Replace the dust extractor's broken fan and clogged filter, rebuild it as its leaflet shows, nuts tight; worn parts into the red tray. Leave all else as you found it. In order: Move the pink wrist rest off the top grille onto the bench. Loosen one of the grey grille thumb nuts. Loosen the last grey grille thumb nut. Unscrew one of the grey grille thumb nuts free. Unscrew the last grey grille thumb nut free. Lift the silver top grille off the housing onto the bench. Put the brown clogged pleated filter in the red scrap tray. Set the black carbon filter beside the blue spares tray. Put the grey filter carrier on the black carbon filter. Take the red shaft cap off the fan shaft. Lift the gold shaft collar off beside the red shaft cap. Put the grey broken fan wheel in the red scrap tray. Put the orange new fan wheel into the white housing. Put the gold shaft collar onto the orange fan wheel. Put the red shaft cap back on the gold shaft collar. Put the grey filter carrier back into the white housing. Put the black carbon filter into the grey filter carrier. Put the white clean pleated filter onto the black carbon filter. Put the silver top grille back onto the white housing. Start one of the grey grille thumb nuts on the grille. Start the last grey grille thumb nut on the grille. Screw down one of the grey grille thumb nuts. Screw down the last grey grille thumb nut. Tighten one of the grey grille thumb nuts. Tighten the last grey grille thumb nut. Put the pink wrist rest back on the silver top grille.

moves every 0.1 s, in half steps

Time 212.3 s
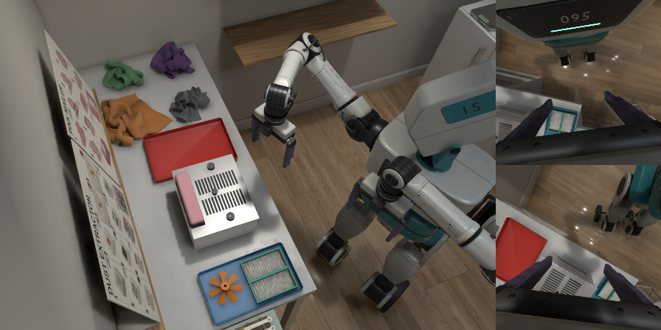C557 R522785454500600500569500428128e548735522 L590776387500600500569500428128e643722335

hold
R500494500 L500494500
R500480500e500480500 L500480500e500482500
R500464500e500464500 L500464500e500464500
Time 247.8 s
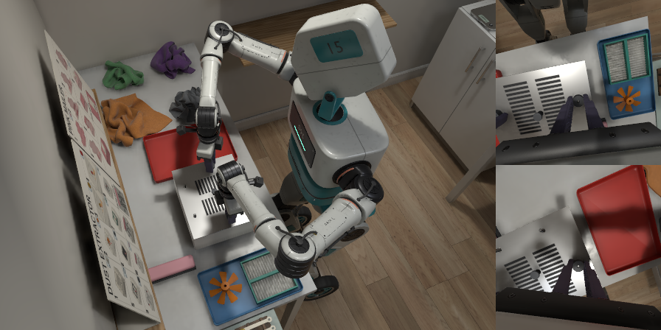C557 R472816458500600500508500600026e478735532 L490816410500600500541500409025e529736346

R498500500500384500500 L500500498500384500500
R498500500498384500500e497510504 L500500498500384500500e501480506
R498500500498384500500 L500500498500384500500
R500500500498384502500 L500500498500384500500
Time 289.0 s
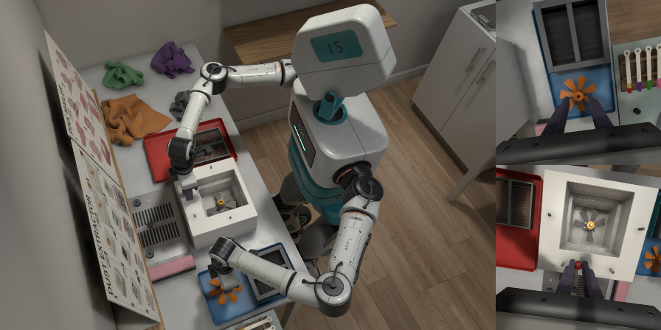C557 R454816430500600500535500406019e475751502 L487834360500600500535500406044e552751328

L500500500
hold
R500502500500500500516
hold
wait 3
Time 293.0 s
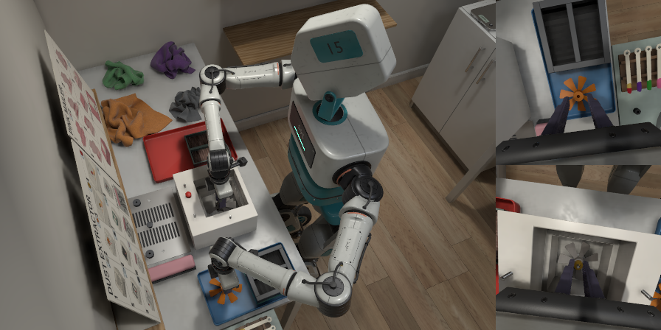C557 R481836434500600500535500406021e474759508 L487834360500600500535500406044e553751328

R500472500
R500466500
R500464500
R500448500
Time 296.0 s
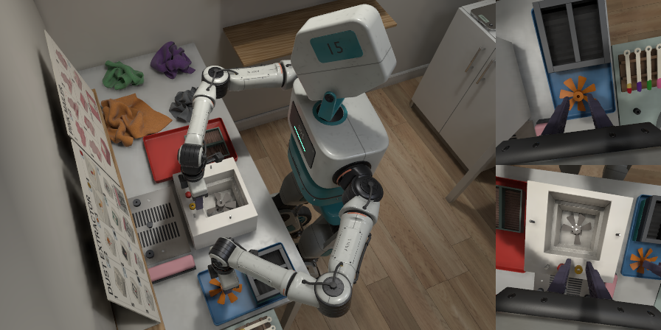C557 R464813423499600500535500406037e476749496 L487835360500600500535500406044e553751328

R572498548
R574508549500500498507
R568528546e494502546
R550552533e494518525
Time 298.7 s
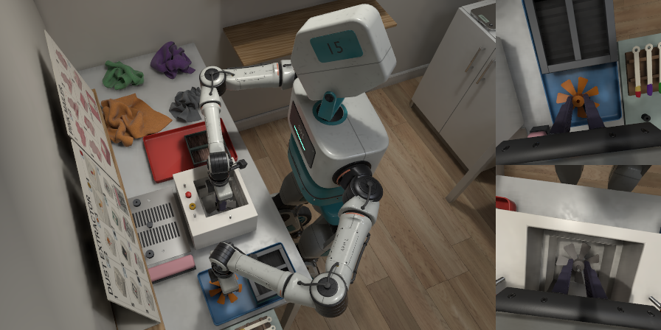C557 R481840434500600500535500406027e474761508 L486843360500600500535500406027e551754328

hold
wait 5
R500478500 L500478500
R500458500 L500454500
R500450500 L500430500
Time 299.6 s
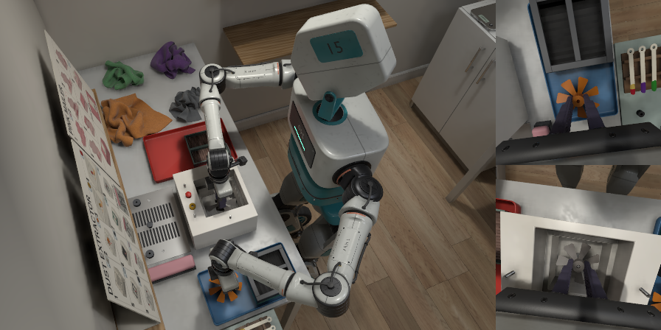C557 R481834434500600500535500406027e473759508 L486836360500600500535500406027e552752328

R500450500 L500416502
R500446500 L501406508e506460503
R500440500 L500406516
R502424502 L497412536
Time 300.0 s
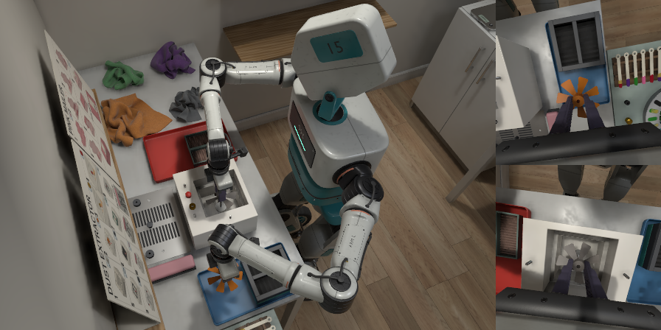C557 R481821434500600500535500406027e474752509 L486816363500600500535500406027e553744328

R497412504 L496426556
R479422523 L494446576
R458442545 L492466590
R443468563 L491484598e446478537
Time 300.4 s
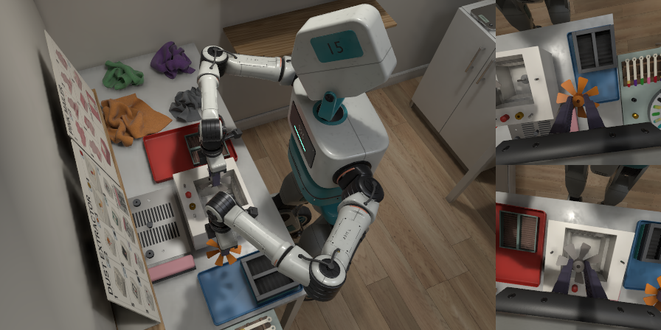C557 R475805441500600500535500406027e474745514 L485805381500600500535500406027e545738333

R433490574 L492496600e446478541
R431500575 L492500600e445482545
R431502577 L493500598e445486551
R429502577 L493500598e446488555
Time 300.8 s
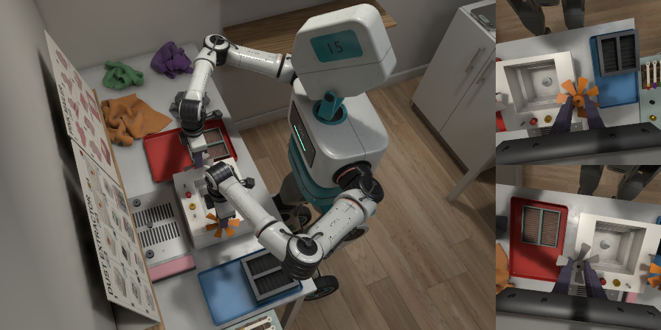C557 R459805458500600500535500406027e475746529 L483805403500600499535499406027e533734344

R429500575 L492500600
R431500575 L490500600
R431502575 L493502598
R431512575 L494510588
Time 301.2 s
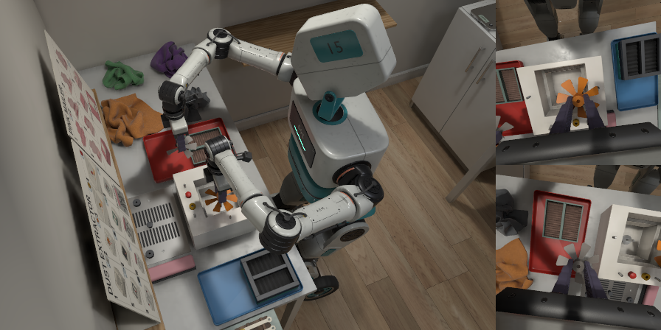C557 R444805475501600500535500406027e478748540 L482805425500600500535499406027e521732359

R436524572 L494524574
R443544561 L496542546e477510537
R455566548 L497558520e486518516
R469580532 L499564504
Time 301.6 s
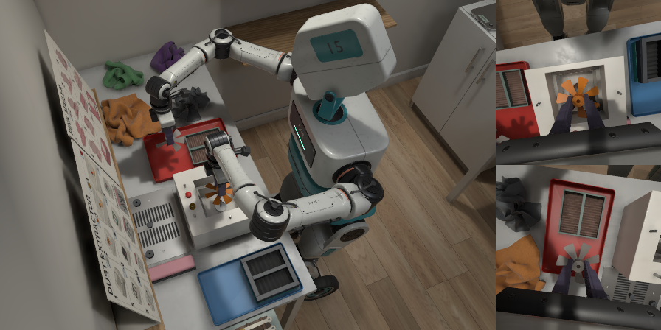C557 R432817488501600500535500406027e479752545 L481816434500600500535500406027e515735368

R484588516 L500564500
R493590507e501528504 L500554500
R497586504500500502500 L500540500
R500570500 L500522498
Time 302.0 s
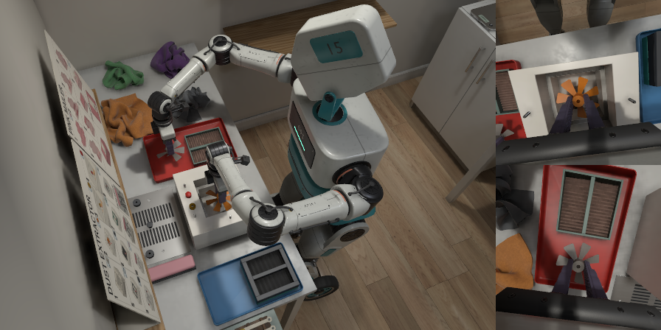C557 R431837489500600500535500406027e479760546 L481827434500600500535500406027e513741368

R500550498
R500532498
R500520500
R500508500
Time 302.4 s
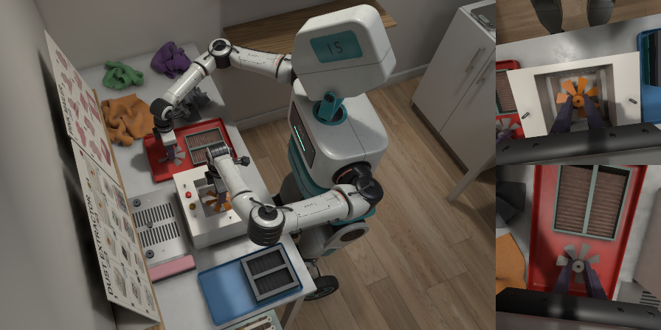C557 R431843489500600500535500406027e479763545 L481827434500600500535500406027e513742368

hold
L500500500
R500500500
hold
L500504500
L500510500
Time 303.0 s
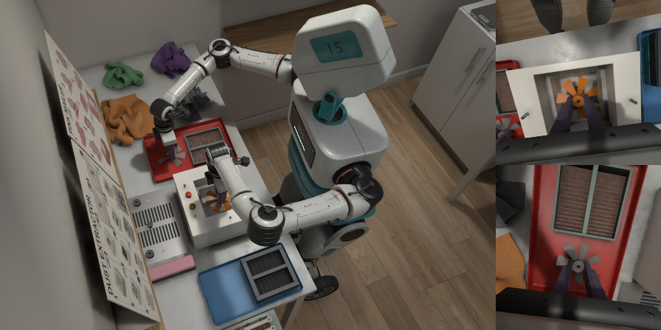C557 R431843489500600500535500406027e479763545 L481827434500600500535500406027e513742368

L500512500
L500512500
L500510500
L500510500
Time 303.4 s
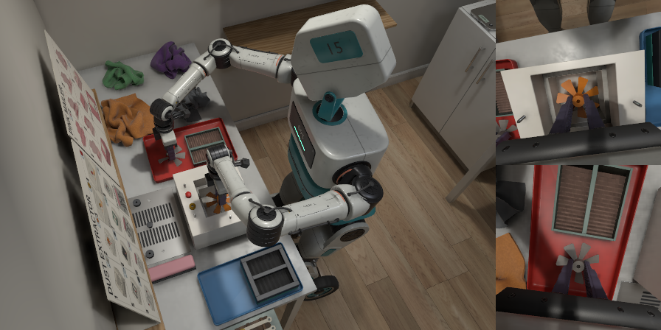C557 R431843489500600500535500406027e479763545 L481830434500600500535500406027e513743368

L500512500
L500512500
L500510500
L500510500
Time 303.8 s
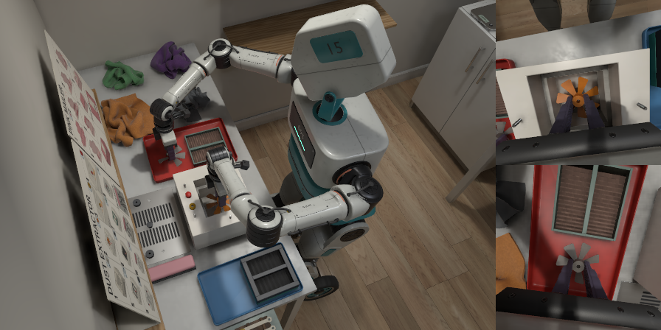C557 R431843489500600500535500406027e479763545 L481833434500600500535500406027e512745368

L500510500
L500510500
L500512500
L500512500
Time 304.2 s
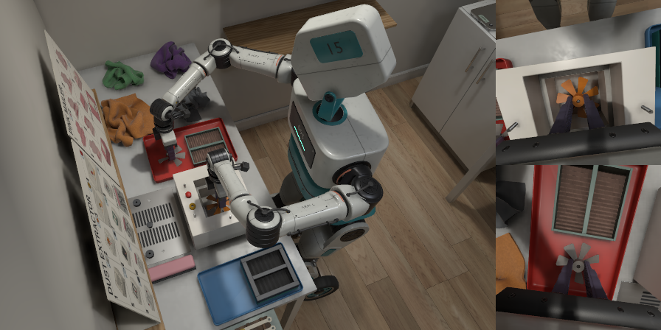C557 R431843489500600500535500406027e479763545 L481835434500600500535500406027e512746369

L500510500
L500510500
L500512500
L500512500
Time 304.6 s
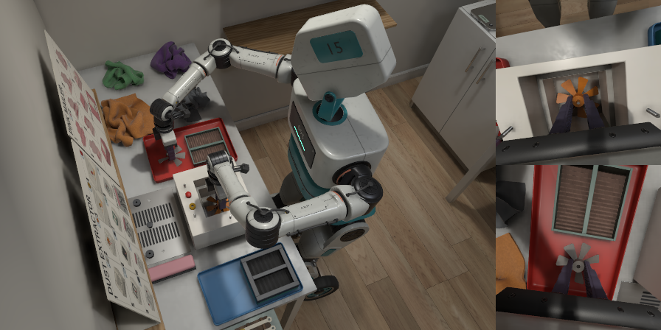C557 R431843489500600500535500406027e479763545 L481838434500600500535500406027e512748369

L500510500
L500510500
L500510500
L500508500
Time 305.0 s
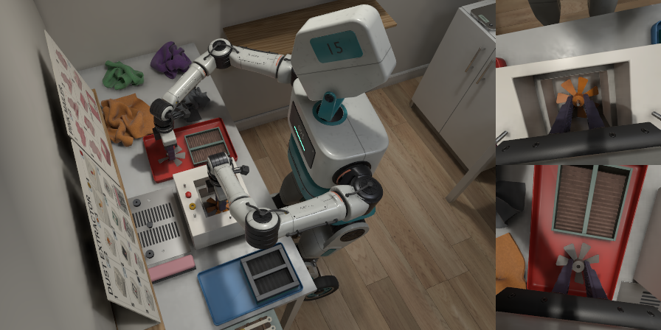C557 R431843489500600500535500406027e479763545 L481840434500600500535500406027e511749369

hold
hold
R500502500500500500517 L500504500500502500518
hold
R500500500
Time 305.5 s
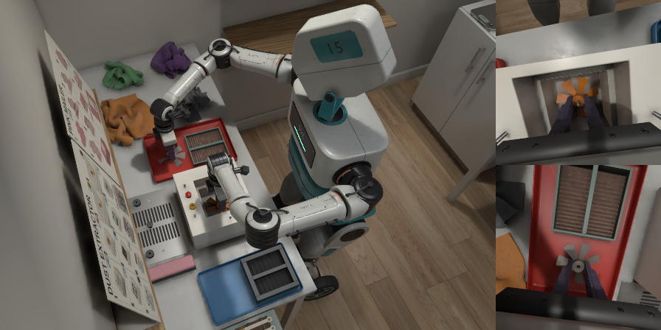C557 R431843489500600500535500406035e479763545 L481840434500600500534500406027e511749369

hold
hold
hold
R500496500 L502496500
R500478500 L502480500
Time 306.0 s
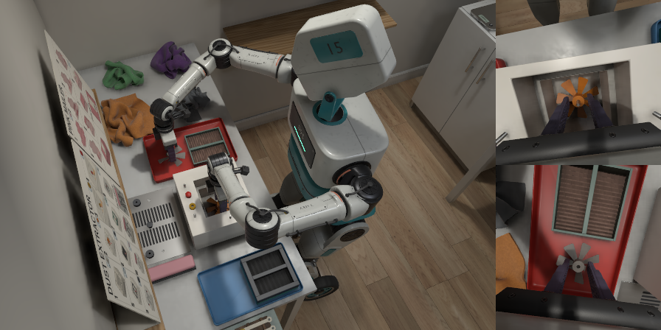C557 R431843489500600500535500406044e479763545 L481840434500600500534500406045e511749369

R500456500 L500460500
R500434500 L500440500e506462499
R501420496 L500428500500498500497
R504408488 L498414500
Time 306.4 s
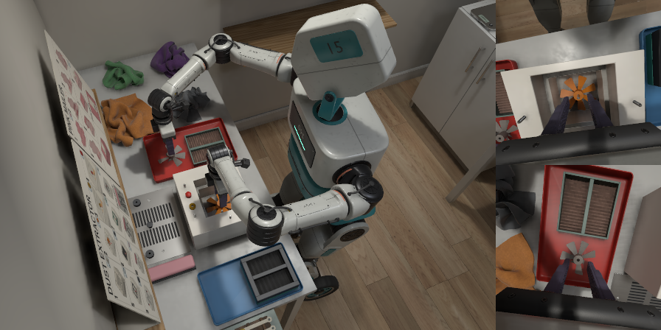C557 R431829489500600500535500406044e479757546 L481827434500600500535500406045e513742368

R512404473500500500497 L503408494
R521414450 L515416478
R528434429 L530434456498500500496
R534460414 L541466433
